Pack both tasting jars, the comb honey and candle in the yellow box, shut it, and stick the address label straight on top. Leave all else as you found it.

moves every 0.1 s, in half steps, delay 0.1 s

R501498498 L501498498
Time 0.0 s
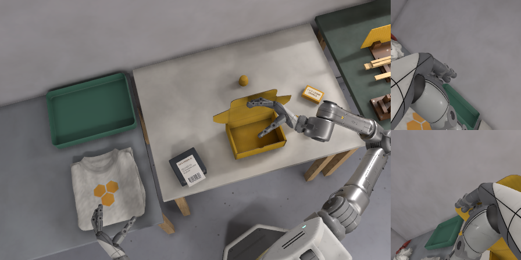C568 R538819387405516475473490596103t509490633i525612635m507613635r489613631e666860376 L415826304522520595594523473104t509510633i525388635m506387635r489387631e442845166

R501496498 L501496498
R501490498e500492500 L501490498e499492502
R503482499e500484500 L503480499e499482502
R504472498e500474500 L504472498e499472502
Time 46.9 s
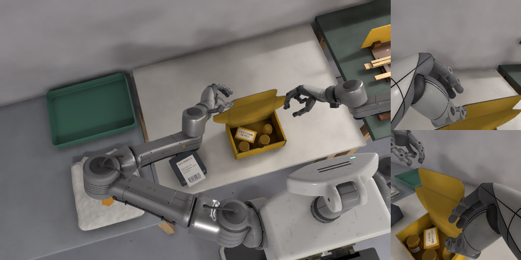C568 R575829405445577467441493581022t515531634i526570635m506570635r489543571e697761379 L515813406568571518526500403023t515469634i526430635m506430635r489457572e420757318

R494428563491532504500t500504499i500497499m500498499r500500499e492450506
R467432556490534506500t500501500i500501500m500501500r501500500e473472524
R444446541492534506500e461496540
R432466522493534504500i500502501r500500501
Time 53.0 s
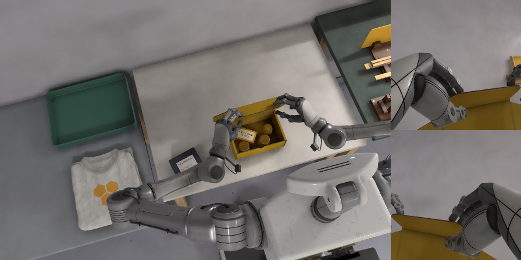C568 R564827402418546533483424563028t515530634i526575635m506573634r489543568e693804371 L521827391554546570517576437025t515470634i525430635m507428635r489457568e423803302

R561524536469500492500t500502500i500501501m501500501r500500503e540434488 L417510495470500490500t500498500i500501500m499501500r500500504
R551534552463500491500i500498500m500497501e530438495 L417516508464500489500t500496500i500501500r500500502
R539520557461502490500m500501501e521450497 L429508513461500490500t501491498i500503499m500503499r500500499e477430467
R531506556461502490500t500505499i500495499m500499499r500500499e516464494 L442502516461500490500t500499500i500501500m501500500r500499500e485452469
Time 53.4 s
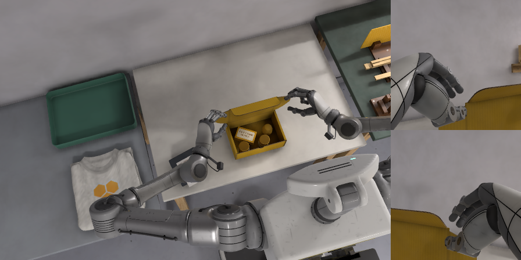C568 R574832411421558520479443579024t515532634i526573635m507572635r489543571e700791369 L505829391558558558521557421020t516466634i525430635m507429635r489457571e417787293

R529500549461500490500t500500501i500499500m500498500r500500501e514470493 L452502519461500490500t500502500m500501500e492468475
R528498542463500491500t500501500m500499500r500500501e508466500 L459504523461500490500i500499501r500500501e496476493
R527500540464502489500t500506498i499497499m500496499r500500499e504460509 L464510528463498491500e498476510
R524504537464502489500t500499500i500498500m500499500r500500499e497452520 L472516530463498491500e497470526
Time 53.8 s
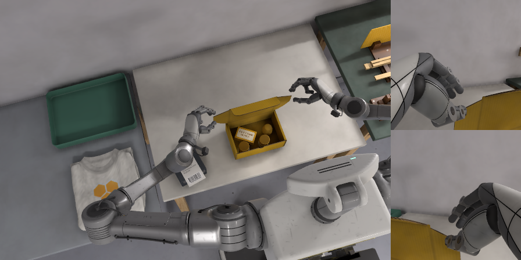C568 R580833420426567503475469592019t516535634i526571635m507570635r489543571e702784369 L496831395563567540525531408022t515468634i526430636m507430635r489456571e416781291

R517506529464500489500r500500501e491442529 L478518529463500492500e498458541
R513508520463500491500r500500501 L485518525461500492500e501446554
R507508512465502491500 L491514518465498491500e504438559
R507504506477502492500 L496508507477498494500e503456538
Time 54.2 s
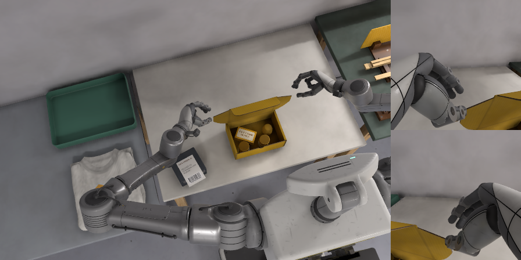C568 R583835424430570484474496596021t515532634i526570635m507570635r489543571e700772375 L494835400568570521525504403022t515468634i526430636m507430635r489456571e416771300

Le502480517
hold
hold
hold
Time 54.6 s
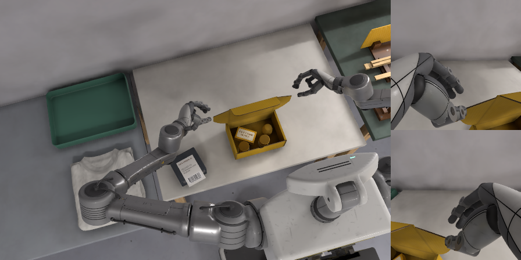C568 R583835424432571482474500597021t515532634i526570635m507570635r489543571e699768376 L493835400569570518526500403022t515468634i526430636m507430635r489456571e416768302

hold
R486516490504500501500 L517514498504500501500
R472530480506500501500 L532530498508500502500
R468534481 L535534501
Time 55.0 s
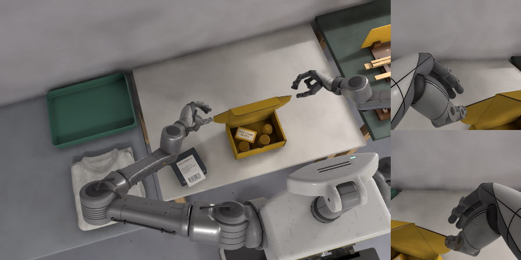C568 R582838423432571483474498596021t515532634i526570635m507570635r489543571e698770377 L495837400568571519526502403022t515468634i526430636m507430635r489456571e416770302

R472528489t500503500i500499500m500498500 L530528504t500499501i500503500
R473526491502500500500t501506500i500495500m500495500 L528526505t501496501i500506500m500504501
R475524492 L526524505t501495500i500506499
R485514492t501505500i500495500m500495500 L516514502t501494500i500506500m500505500
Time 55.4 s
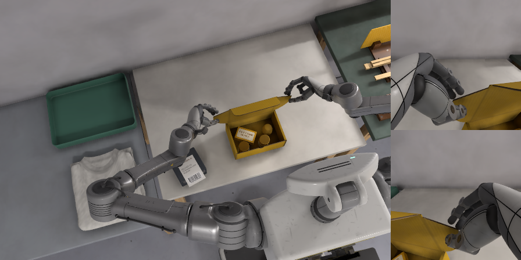C568 R575845421431571484474497596012t516537635i526566635m507565635r489543571e694780380 L502844402568570521526503403015t516465635i526435636m507433636r489456571e418781307

R495504497t501505500i500495500m500495500 L506504500t501494500i500505500m500506500
Ri500495500m500495500 Lt501495500i500505500m500506500
Rt501505500i500495500m500495500 Lt501495500i500506500m500505500
Rt501505500i500495500m500495500 Lt501495500i500506500m500506500
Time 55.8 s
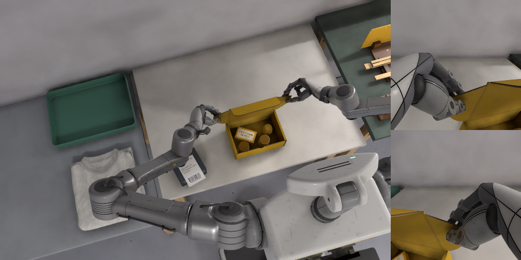C568 R574845421431571484474497596002t517542635i526560636m507560636r489543571e694781380 L503845402568570521526503403002t517459635i526441636m507440636r489456571e418782307

R503498497500504500500t500503500i500495500m500497500 L500498498500498500500t501495500i500501500m500505500
R502498492498516500500t501506498i499498499m500497498r500500499 L502498492498484500500t501493497i499504498m500502498r500500499
R502500486494530499500t501513494i498495497m499495496r500500497 L505500487496470499500t501486494i498506496m500504496r500500497e502504509
R503500482494536499500t502518492i498493496m499492495r500500497 L508500484494462499500t502482492i497509496m499507495
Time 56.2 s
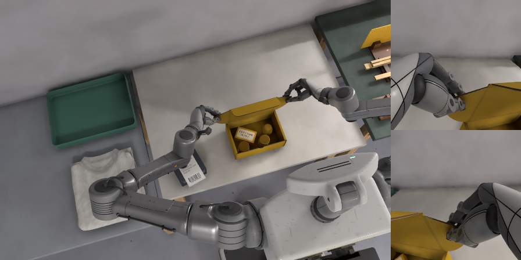C568 R574845420430571490485499599000t517543634i526558635m507559635r489544570e694782380 L503845401566570527536502407000t517457634i526443636m507441635r489456570e418782308

R503498482494538499500t502517493i498493497r500500497e485516511 L508496485494462499500t501484494m499508496r500500497
R498498483494540499500t501516494r500500497 L510496486494462499500t501484494m499509496r500500497
R496498483495540497500t501516494m499490496r500500497 L512498486494462500500t501485494r500500497
R495500480497538497500t501516494r500500497 L516498486496462501500t501484494i499508497r500500497
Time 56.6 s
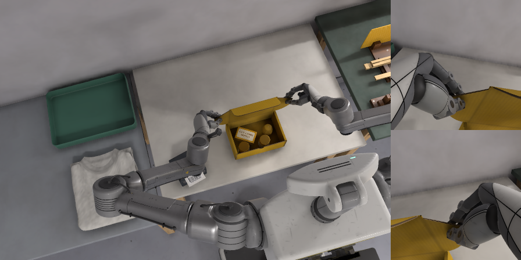C568 R574845418430571507513503599000t517544634i525557635m507560636r489544566e690787382 L504845399557571541560498420000t517456634i525443635m506441636r489456566e421787311

R493498478499538498500t501516494r500501497 L519498484498462501500t501484494r500499497e530574526
R490498475500538498500t501516494m500489495r500501497e455580507 L520498485500460500500t501485494m500510495r500499497e538594522
R486498474500538498500t501515494r500501497e447598499 L522498485500462500500t501485494r500499497e550602523
R484498473500536500500t501515495e440604493 L524498486500464500500t501485494e560602524
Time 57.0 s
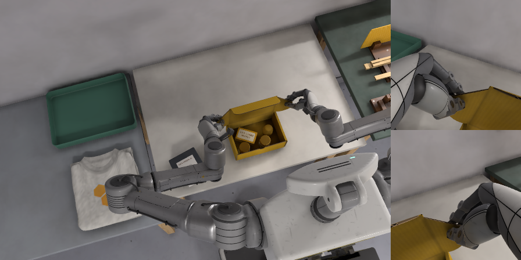C568 R574845415436573525539503592000t518544634i525558635m507559636r489545562e682801383 L506845397543572554580497440000t517456634i526443635m507441635r489455562e428804316

R482498475502532500500t501515494m499491495r500501498e433602489 L529498485501466502500t501485494r500499498e568604524
R478500472504526501500t501515494e433600481 L535498484503472503500t501485495e572598518
R475500469506520501500t500515494r500502499e434592475 L539500485506480501500t501485495r500498499e572590508
R471502470506512501500t500515494e441582471 L540502488506488501500t501485494i497510496m499507496e566578498
